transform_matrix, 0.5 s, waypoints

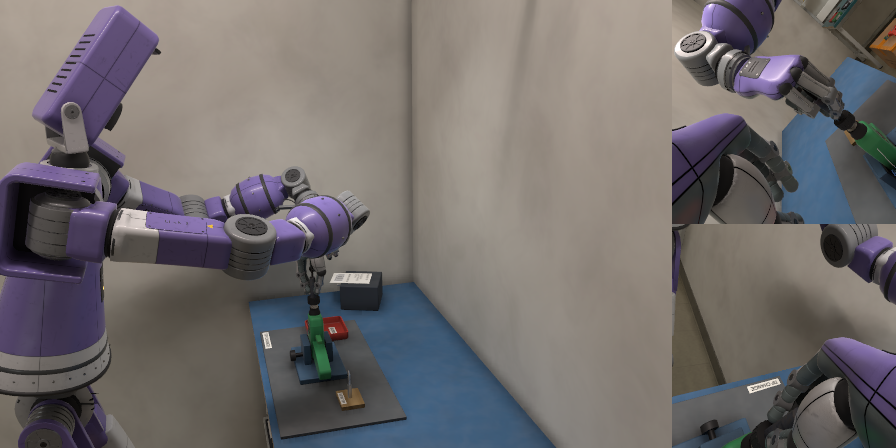R 489 37 203, 0 0 -100, -57 82 0, 6, tips 15 35 125, 24 56 125, 7 57 125, -10 41 63. L 565 165 235, 31 -29 -91, 1 95 -30, 18, tips 15 -30 125, 24 -63 125, 6 -63 125, -10 -40 66. Base. Camera 208 -1286 771, 24 93 -29, 96 -26 -4
right matrix: -0.821 -0.571 0.004 0.489 -0.571 0.821 0.003 0.037 -0.005 0.000 -1.000 0.203; gripper: 0.006; thumb: 0.015 0.035 0.125; index: 0.024 0.056 0.125; middle: 0.007 0.057 0.125; ring: -0.010 0.041 0.063
left matrix: -0.951 0.008 0.308 0.565 -0.084 0.954 -0.287 0.165 -0.297 -0.299 -0.907 0.235; gripper: 0.018; thumb: 0.015 -0.030 0.125; index: 0.024 -0.063 0.125; middle: 0.006 -0.063 0.125; ring: -0.010 -0.040 0.066
base: 0.000 0.000 0.000

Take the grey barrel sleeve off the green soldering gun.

right matrix: -0.821 -0.570 0.004 0.489 -0.570 0.821 0.003 0.037 -0.005 0.000 -1.000 0.234; gripper: 0.000; thumb: 0.015 0.043 0.123; index: 0.023 0.053 0.125; middle: 0.007 0.054 0.124; ring: -0.010 0.041 0.060
left matrix: -0.951 0.008 0.308 0.565 -0.084 0.954 -0.286 0.165 -0.296 -0.298 -0.907 0.235; index: 0.024 -0.063 0.126; middle: 0.006 -0.064 0.125
